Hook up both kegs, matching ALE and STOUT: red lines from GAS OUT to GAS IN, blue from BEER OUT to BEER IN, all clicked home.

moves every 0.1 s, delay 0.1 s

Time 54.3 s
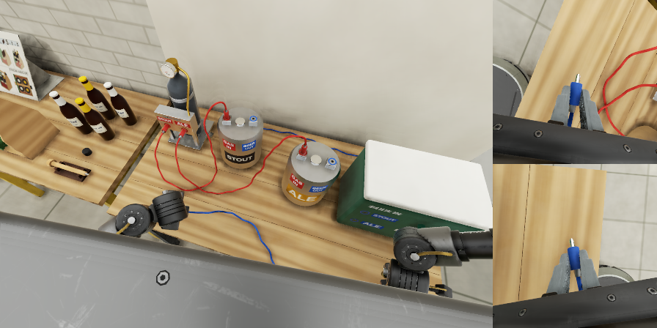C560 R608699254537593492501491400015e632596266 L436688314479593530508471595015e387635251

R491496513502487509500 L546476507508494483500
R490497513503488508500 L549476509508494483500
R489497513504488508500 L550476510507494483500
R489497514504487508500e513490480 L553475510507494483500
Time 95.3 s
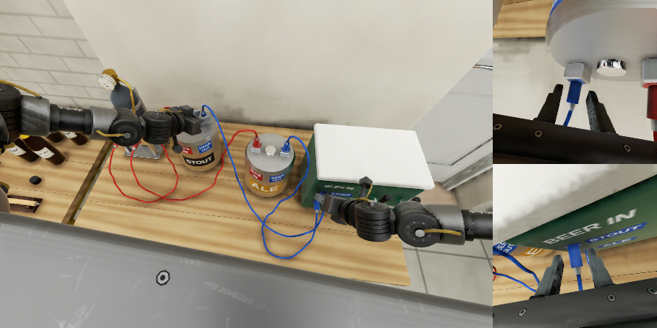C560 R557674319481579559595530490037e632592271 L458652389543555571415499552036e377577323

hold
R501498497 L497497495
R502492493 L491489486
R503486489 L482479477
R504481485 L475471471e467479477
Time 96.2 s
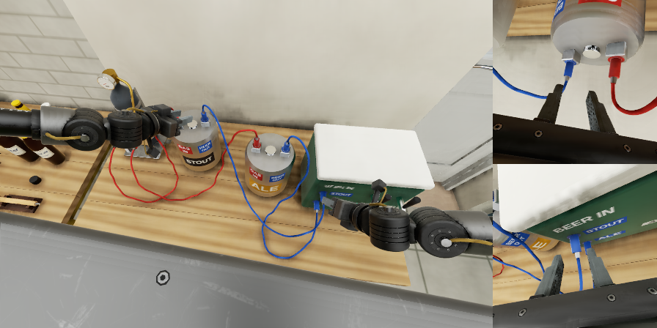C560 R559663312481579559595530490037e638587265 L445636375543555571415499552036e360567310

R503478483 L465463477e469476454
R502478483 L464463478
R501481485 L467466482
R500487489 L473473486
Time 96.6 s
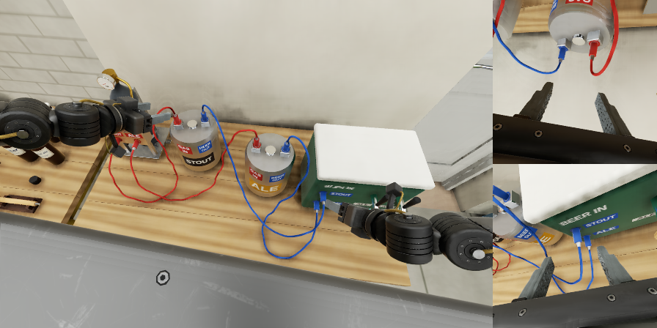C560 R560654305481579558595530490067e642582260 L431621365543556571415499552065e346557291

R500493495 L483484492
L492494497500500500500
hold
R500502500
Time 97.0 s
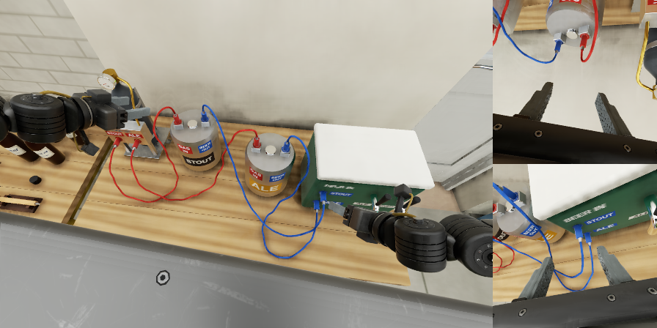C560 R561649302481579558595530490067e644580260 L423612361543556571415499552065e341555279

hold
hold
hold
hold
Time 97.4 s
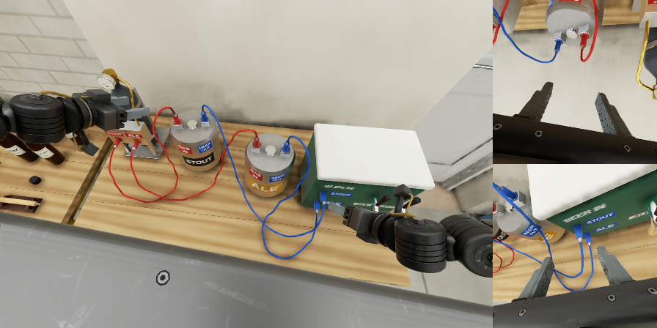C560 R560650302481579558595530490067e643580259 L423612361543556571415499552065e341555279

hold
hold
hold
hold
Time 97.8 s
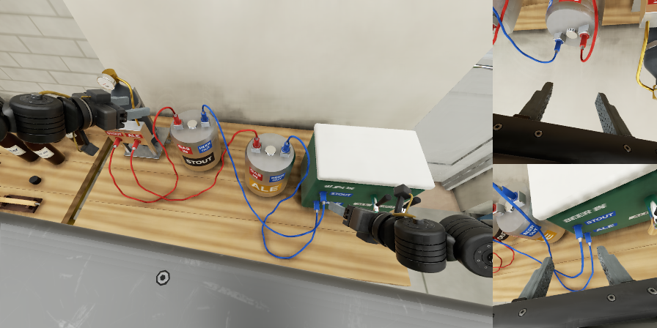C560 R560650302481579558595530490067e643580259 L423612361543556571415500552065e341555279

hold
hold
hold
hold
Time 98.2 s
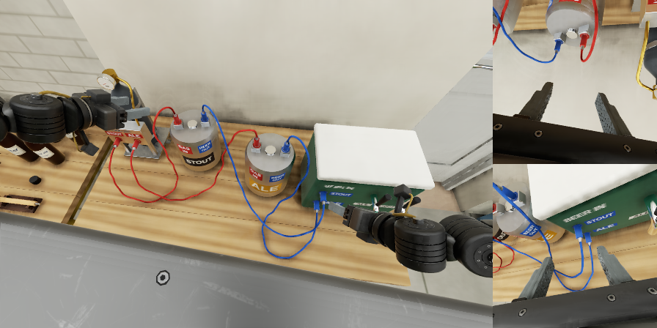C560 R561650302481579558595530490067e643580259 L423612361543556571415500552065e341555279

hold
hold
hold
hold
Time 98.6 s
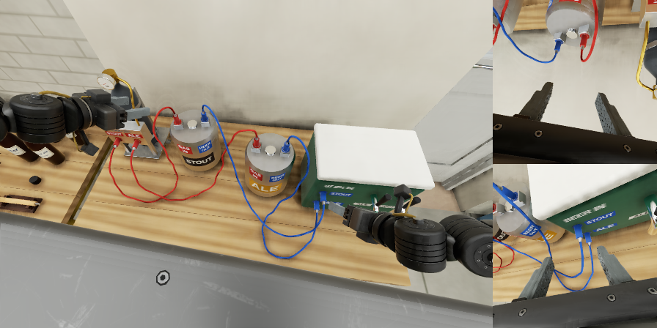C560 R560650302481579558595530490067e643580259 L423612361543556571415500552065e341555279

done
